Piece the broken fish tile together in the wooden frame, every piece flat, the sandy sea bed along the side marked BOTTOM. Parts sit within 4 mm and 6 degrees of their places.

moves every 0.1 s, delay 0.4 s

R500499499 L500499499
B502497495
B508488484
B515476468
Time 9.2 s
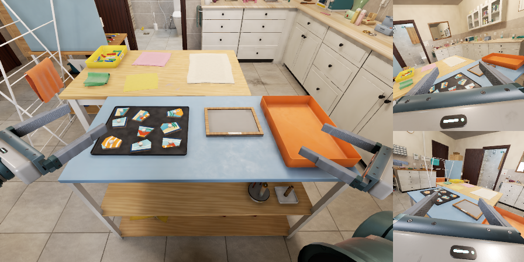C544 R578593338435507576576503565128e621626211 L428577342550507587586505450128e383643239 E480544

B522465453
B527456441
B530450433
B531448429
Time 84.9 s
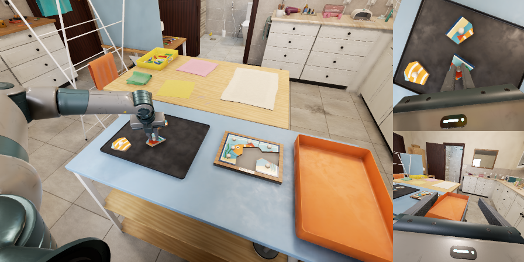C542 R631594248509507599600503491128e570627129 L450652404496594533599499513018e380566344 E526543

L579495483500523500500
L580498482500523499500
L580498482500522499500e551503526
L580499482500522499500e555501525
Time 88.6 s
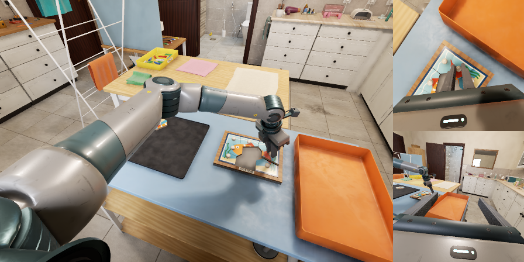C542 R630594248509507599600503491128e570627129 L578651378531594513539500408018e473573363 E526543

L499503500
L499505499
L500506499
L500505499
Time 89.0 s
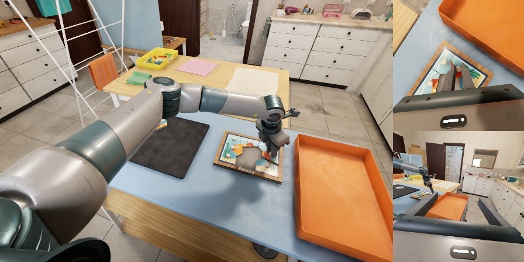C542 R630594248509507599600503491128e570627129 L578652378531594512538500408018e474573363 E526543

L500504499
hold
hold
hold
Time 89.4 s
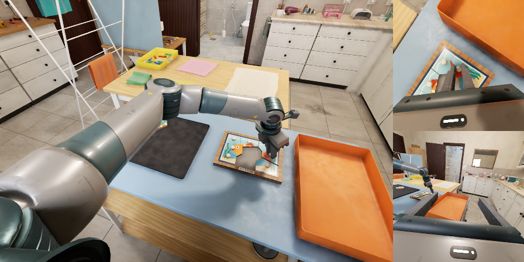C542 R630594248509507599600503491128e570627129 L578654378531594512538500408018e474574363 E526543

L499500500500500500520
hold
L499499500
hold
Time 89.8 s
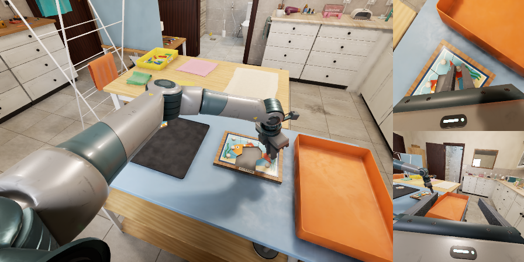C542 R630594248509507599600503491128e570627129 L578654378531594512538500408018e474575363 E526543

L499497499
L499491499
L497484500
L489475504
L477470509500501500500
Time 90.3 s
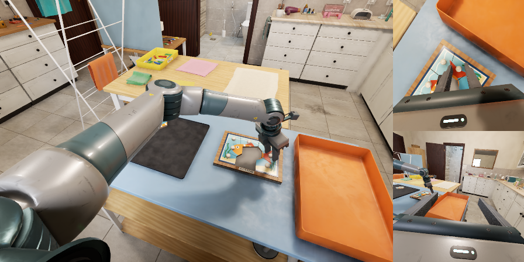C542 R630594248509507599600503491128e570627129 L578655378531594512538500408038e474575362 E526543

L459474517500502499500
L444481524
L433490529500502499500e437490510
L428495531500502499500e432495506
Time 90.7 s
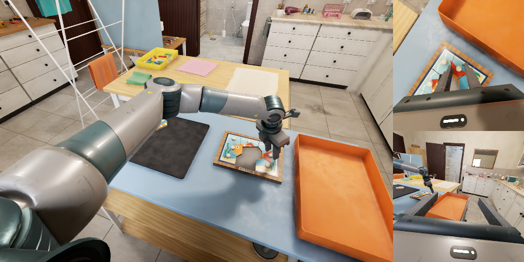C542 R630594248508507599600503491128e569627129 L577650378531594513538500408038e471571364 E526543

L427498532500503500500e432496502
L426499532500503500500e434498499
L426499531e436497496
L426500532500502499500
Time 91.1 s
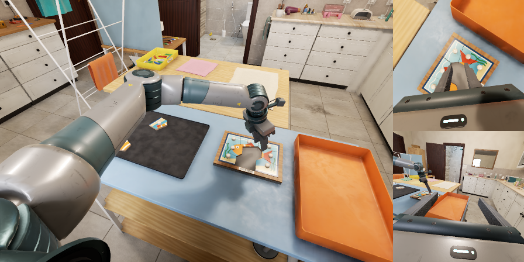C542 R630593248508507599600503491128e570627128 L560644386532594512536500407038e453568367 E526543

L427499531500502499500
L426499532500503499500
L426499532
L426499532501502500500
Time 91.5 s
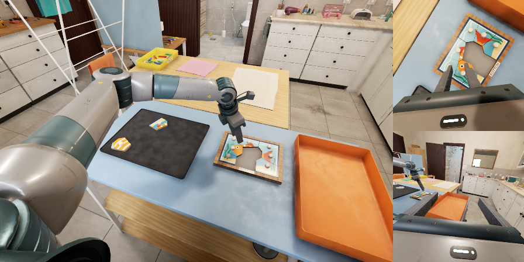C542 R631594248508507599600503491128e570627129 L537644396533594511533500406038e432567366 E526543

L427499531501502500500
L427499531501502500500e459498485
L427500531500503500500e463496485
L427499532
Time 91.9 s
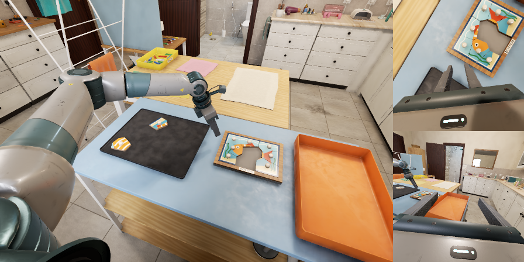C542 R631593248508507599600503491128e570627128 L515644407534593511531499405038e414568362 E526543

L427499532500502499500
L427499532500502499500
L427500531501502499500
L429501531501503499500
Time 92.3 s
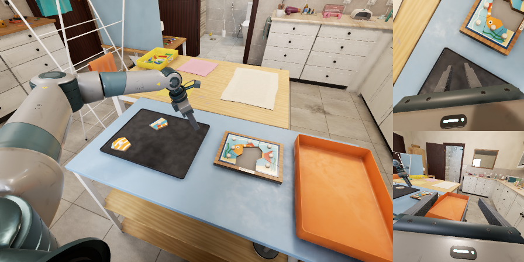C542 R631593248508507599600503491128e570627129 L492644417535593510528500404038e401567358 E526543

L436506527
L445512523
L462517516
L477518509500501501500
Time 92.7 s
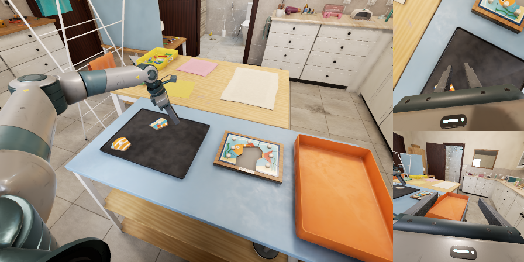C542 R631593248509507599600503491128e570627128 L469644427536593509526500403038e394568354 E526543

L490513503
hold
hold
hold
